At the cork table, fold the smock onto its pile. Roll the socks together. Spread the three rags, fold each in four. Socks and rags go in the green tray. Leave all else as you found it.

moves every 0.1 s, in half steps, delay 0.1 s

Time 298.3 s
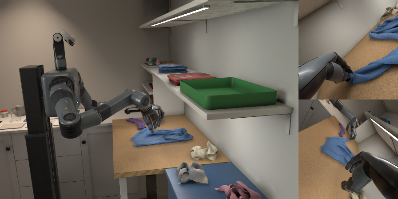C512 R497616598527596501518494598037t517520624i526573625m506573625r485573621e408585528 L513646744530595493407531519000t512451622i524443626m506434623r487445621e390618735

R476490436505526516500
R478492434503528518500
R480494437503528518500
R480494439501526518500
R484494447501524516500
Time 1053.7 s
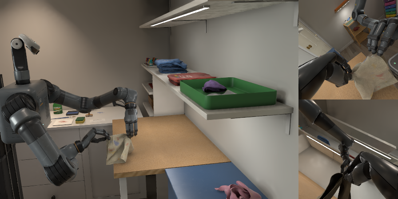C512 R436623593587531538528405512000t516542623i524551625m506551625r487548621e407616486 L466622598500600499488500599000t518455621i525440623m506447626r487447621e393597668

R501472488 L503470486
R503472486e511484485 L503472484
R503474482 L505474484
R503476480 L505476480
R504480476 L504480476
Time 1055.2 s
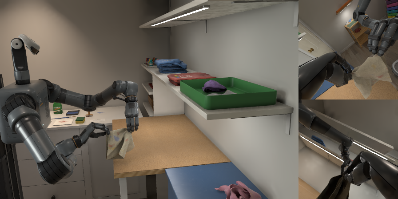C512 R438612580587531538528405512000t516542623i524551625m506551625r487548621e408607472 L468611585499600500488500599000t518455621i525440623m506447626r487447621e402593660

R500500500
hold
hold
hold
R500500500
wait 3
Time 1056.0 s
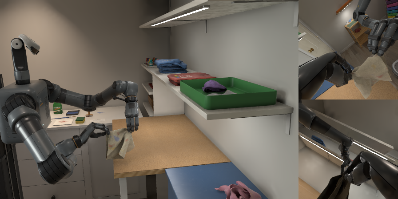C512 R438612580587531538528405512000t516542623i524551625m506551625r487548621e408607472 L468611585499600499488500599000t518455621i525440623m506447626r487447621e402593661

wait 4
R500502496 L500502496
R501502490498500500500 L501502490
R501504484 L501504484
R499508480496500500500 L501508478498500498500
R500512476492500499500 L502514476496500498500
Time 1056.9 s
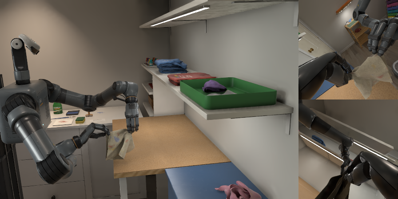C512 R439613578587531538528405513000t516542623i524551625m506551625r487548621e407605471 L469611583499600500488500599000t518455621i525440623m506447626r487447621e403593659

R500518476488500499500e499476478 L501518478494500498500
R499524486482500499500 L501524486492500497500
R498528498478500497500 L498532496490500499500
R495530508476500496500 L497534508486500499500
R495530514476500496500 L497532516484500497500
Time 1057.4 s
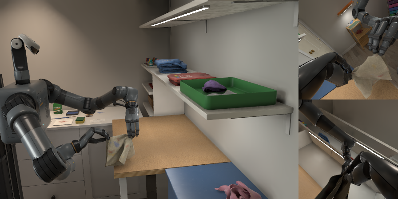C512 R438619573588535533527407526000t516542623i524551625m506551625r487548621e407601466 L469617578501600493488507599000t518455621i525440623m506447626r487447621e401597658

R495528518474500498500 L497530520484500497500
R495528518474500498500 L497528520484500499500
R497526522474498496500 L496526524486500499500
R496522526474498496500 L496526526486500497500
R494520528476500498500e512514525 L494524528484500497500
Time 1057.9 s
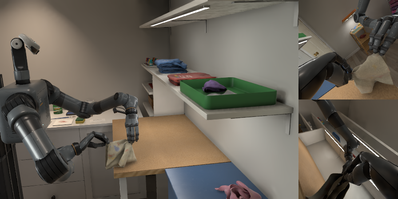C512 R437627578589539525524415548000t515542623i524551625m506551625r487548621e407604470 L468625583503598479488521597000t518455621i525440623m506447626r487447621e393604661

R494520528476500498500 L496522530484500499500
R496518530476500496500 L496522532486500499500
R496518530476500496500 L496522530488500499500
R494518530478500499500 L496520530488500499500
R494518528478500499500 L496518530488500499500
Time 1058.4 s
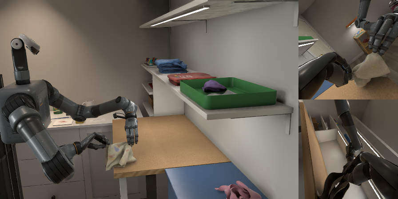C512 R436632585590541516522426564000t515543623i524550625m506551626r487548621e410609478 L467631590504594467489534593000t518455621i525440623m506447626r487447621e385609664

R496518530480498497500 L496518530488500499500
R496518530480498497500 L496518530488500497500
R496516530480500499500e508512535 L496520532488500497500
R496516530480500499500 L496518532490500499500
R494516532480500499500 L496516530490500499500
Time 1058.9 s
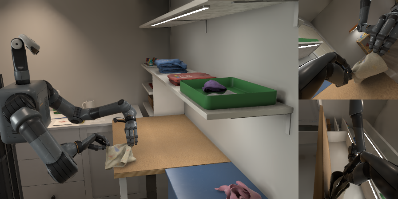C512 R435637593591541507520442579000t515543623i524550625m506551626r487548621e411613486 L466636599506589455489546588000t518455621i525440623m506447626r487447621e379613665

R494516532482500499500 L496516530490500499500
R496516530484500497500 L494516532490500499500
R496516530484500497500 L494516532492502499500
R496514532484498499500 L496514532492500499500
R496514532486498499500 L496514530492500499500
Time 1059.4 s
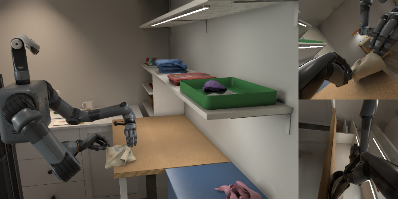C512 R434642601592539500519454587000t515543623i524550625m506552626r487548621e411618496 L465640606507585447490553584000t518455621i525440623m506447626r487447621e376614665

R496514532486500499500e501506538 L496514530494500500500
R494512532486500499500e501504538 L496512532494500500500
R494512532486500499500e500506536 L496512534494500500500
R496514532488500499500 L496512532494500500500
R496512532488500499500 L496512530494500500500
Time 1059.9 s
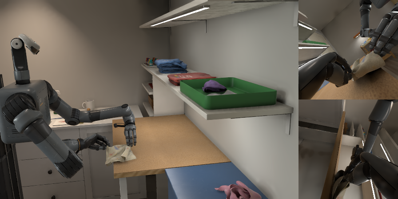C512 R433646610592538495519467593000t515543623i524550625m506552626r487548621e410620506 L464644616508581441490559580000t518455621i525440623m506447626r487447621e374615666

R496512532486498499500 L496510532496500500500
R496512532486498499500 L496510532496500500500
R496512532488500499500 L496510530496502500500
R496510528490500499500 L496510528
R497510522492500499500 L497506522498500500500
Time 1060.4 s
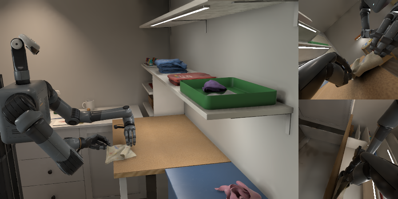C512 R432649618593536491518478596000t515543623i524550624m506552626r487548621e408622517 L463646623508578438491563577000t518455621i525440623m506447626r487447621e374615666

R497506516494500500500 L497504516
R497504512494498500500 L497504512
hold
hold
R500500500
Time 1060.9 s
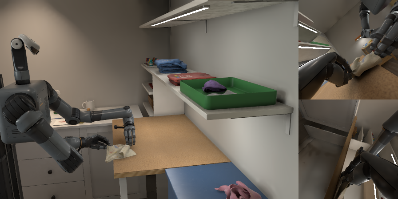C512 R431651623593534489518484597000t515543623i524549624m506552626r487548621e407622521 L463648628508577437491564576000t518455621i525440623m506447626r487447621e374614666

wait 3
Rt506525488i499487493m500491495r500502500 Lt502482491i499509497m500510495r500499500
Rt504509495i500500499m500500497r499507500 Lt500496498i500503500m500500498r499494500
Rt502492500i501510500m500510500r499514500 Lt499512501i500497501m500490499r499489500
Rt502486501m500511500r499511500 Lt499516502i500495501m500489499r499490500
Rt502485502i501512500m500511500r499507499 Lt499518503i500494502m500489500r499493500
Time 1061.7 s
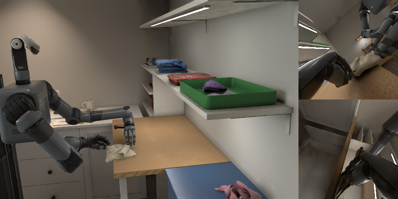C512 R431651623593535489517484597000t515542622i524554625m506556625r487554621e407622521 L463648628508577437491564577000t518456621i525440623m506444625r486442621e374614666

Rt501491501i501509500m500505499r500505500 Lt500509502i500497501m500495500
Rt500497500i500505500
Rm500499500 Lr500499500
Rt499501500i500499500 L500500500
hold
hold
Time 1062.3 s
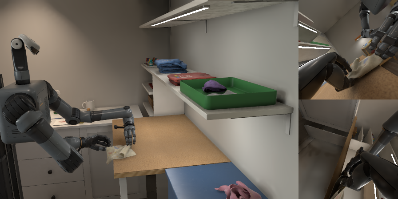C512 R431651623593535489517484597019t517529624i525564624m506564625r486564621e407622521 L463648628508577437491564576020t517472624i525435625m506434624r486435621e374614666

hold
R492500499 L502498504
R482500499 L501496510
R474498498 L503492514e505488508
R468498498 L505486518
R468498496 L505476516506500502500
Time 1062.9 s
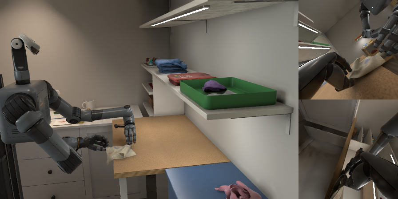C512 R427651623593535489517484597018t516529624i525564624m506564625r486564621e406623521 L463647631508577437491564577020t517472624i525435625m506434624r486435621e375613667

R472498494e496504504 L507468511516500503500
R478498493 L508464507524500504500
R487500491 L506464502528500504500
R489500489504502500500 L508464497530500504500
R491500487510502503500 L509464489532500504500
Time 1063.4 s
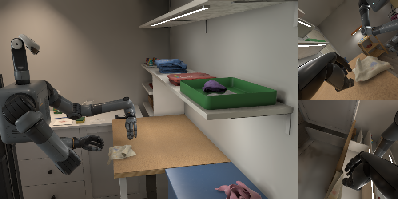C512 R421651621593535489518484597018t516529624i525564624m506564625r486564621e404624521 L465638634505588452489548587020t517472624i525435625m506434624r486435621e375608672

R495502486518500505500 L509468481530500502500
R497502484524500506500 L508474470528500502500
R499502484528502508500 L508478466526500504500
R499502486530502508500 L508482464524500504500
R501502486530502508500 L506486464522500501500
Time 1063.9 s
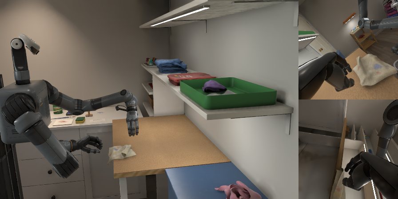C512 R420651618591541495520468593018t516529624i525564624m506564625r486564621e403625516 L467632628503597476488525596020t517472624i525435625m506434624r486435621e379602675

R501502486530502508500 L506488464520500501500
R501502488524502508500e503498486 L504490470514500501500
R501502492516500505500 L503494478510500501500
R500502498508500503500
R500500500 L500500498
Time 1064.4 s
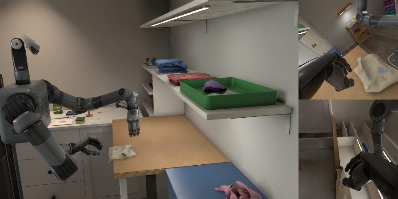C512 R420652615588547504524448582018t516529624i525564624m506564625r486564621e404625511 L468629620501600492488508599020t517472624i525435625m506434624r486435621e384599674

L500500500500500500500
hold
hold
L496500494t500505500i501495500m500495500r500495500
L493500487t500511500i501489500m500489500r499490500
L489500481t500516500i501484500m500485500r499486500
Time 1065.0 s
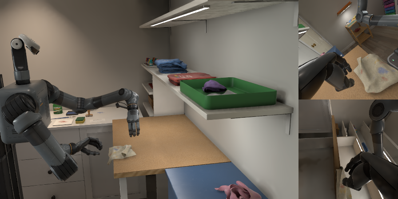C512 R420652615588547504524448582018t516529624i525564624m506564625r486564621e404625511 L468629620501600493488508599022t517473624i525434625m506434624r486434621e385599673

L486500477498500500500t500518500i502483500m500484500r499487501
L482502469t500518500i502482500m500482500r499485501
L480502465t500515500i501486500m500485500r499484500e494504502
L480504463498500500500r499488499e496502502
L480504463e494508498
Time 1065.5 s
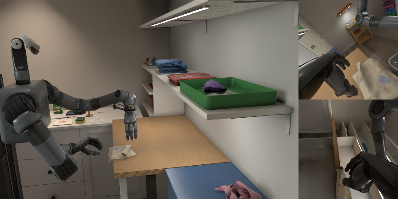C512 R420652615588547504524448582018t516529624i525564624m506564625r486564621e404625511 L465630614501600492488508599068t517495624i527411625m506411625r484414622e383600673

L480506463m500499500
L481506461498502500500
L483508461
L482508463
L480510463
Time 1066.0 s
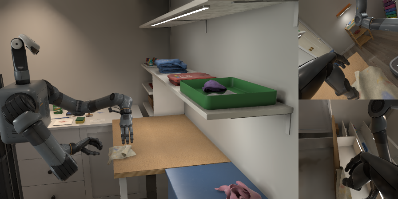C512 R420652615588547504524448582018t516529624i525564624m506564625r486564621e403625511 L459632602501600490488510599080t517502624i528406625m506405625r483405621e382603672

L482512463498500500500
L482514463
L484516465
L486520465
L486528469
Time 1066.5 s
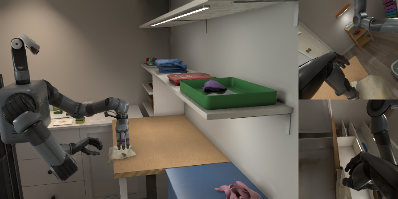C512 R420652615588547504524448582018t516529624i525564624m506564625r486564621e403625511 L454635592501599490488510599080t517502624i528406625m506405625r483405621e381606670

L490532475
L493534480
L495534488
L498530496
L500522500
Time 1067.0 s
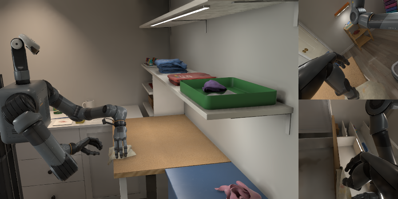C512 R420652615588547504524448582018t516529624i525564624m506564625r486564621e403625511 L452643586501599490488510599080t517502624i528406625m506405625r483405621e380610667

L502516500
hold
L500502500
hold
L500500500
hold
